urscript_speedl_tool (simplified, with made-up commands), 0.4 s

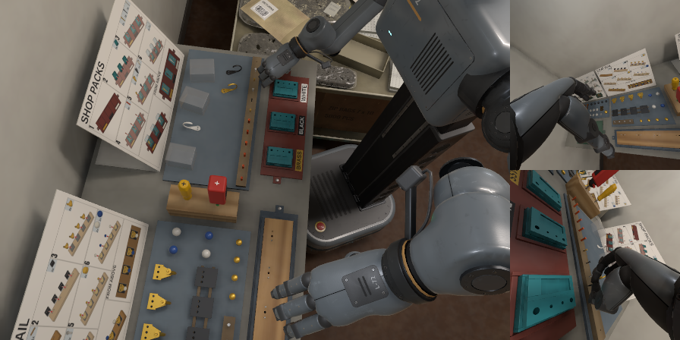R 94 1052 709, -37 92 14, -72 -19 -67, 0, tips 17 37 107, 24 51 108, 6 44 67, -13 41 60. L 120 540 43, 0 100 0, 94 0 34, 96, tips 17 13 122, 29 -106 123, 6 -107 125, -18 -107 121. Base. Camera 1097, 5 93 36, 100 -6 0

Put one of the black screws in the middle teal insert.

right: speedl(in_tool([0.190, 0.081, -0.049, -0.20, 0.03, -0.20]), a=5)
right: rq_move(255)
right: set_thumb([-0.002, 0.000, 0.003])
right: set_index([0.000, 0.000, 0.000])
right: set_middle([0.000, 0.000, 0.000])
right: set_ring([0.000, 0.000, 0.000])
left: speedl(in_tool([0.000, 0.000, 0.000, 0.00, 0.00, 0.00]), a=5)
left: rq_move(0)
left: set_thumb([0.000, 0.000, 0.000])
left: set_index([0.000, 0.000, 0.000])
left: set_middle([0.000, 0.000, 0.000])
left: set_ring([0.000, 0.000, 0.000])
set_base([0.000, 0.000, 0.000])
